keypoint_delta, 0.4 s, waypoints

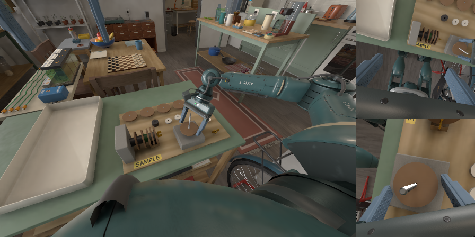R 50 400 335, -32 89 -32, -70 0 72, 85. L -196 59 254, 0 100 0, 93 0 37, 110. Base. Head -22 46. Camera 483, 0 73 69, 100 0 0

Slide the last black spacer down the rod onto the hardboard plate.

R500461500 E500500
